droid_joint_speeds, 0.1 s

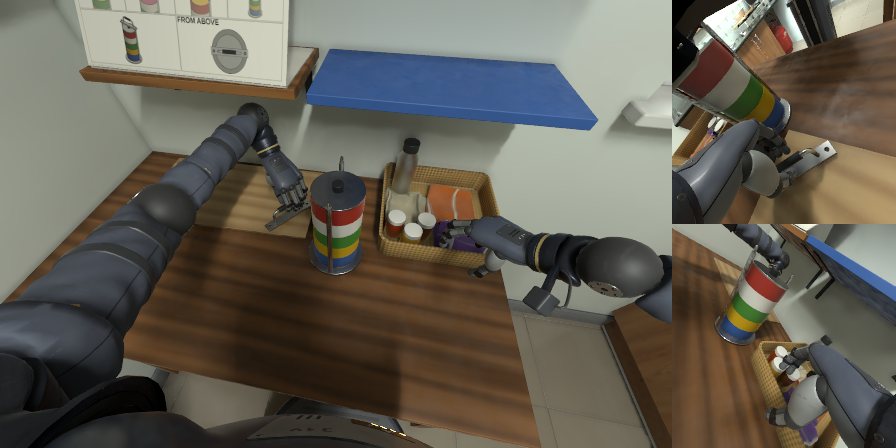R joints 60 80 -76 135 57 -33 24, 427 -196 148, 18 17 -97, 72 65 24, 59, tips 15 10 125, 24 84 126, 7 84 126, -10 40 66, -21 39 60. L joints 65 21 -49 40 84 -108 -115, 588 217 65, 0 0 -100, 66 75 0, 23, tips 16 -31 123, 21 -67 125, 4 -71 125, -13 -70 122, -28 -72 109. Torso joints 692. Base. Head 8 52. Camera 125 10 597, 61 9 -79, 14 -99 0

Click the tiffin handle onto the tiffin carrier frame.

[0.00, 0.00, 0.00, 0.00, 0.00, 0.00, 0.00, 0.38, 0.000, 0.000, 0.000, 0.000, 0.000, 0.000, 0.000, 0.000, 0.000, 0.000, 0.000, 0.000, 0.000, 0.000, 0.000, 0.00, 0.00, 0.00, 0.00, 0.00, 0.00, 0.00, 0.76, 0.003, -0.046, -0.009, 0.000, 0.018, -0.008, 0.000, 0.000, 0.000, 0.000, 0.022, 0.000, 0.000, 0.022, 0.000, 0.000, 0.000, 0.000, 0.00, 0.00, 0.00]
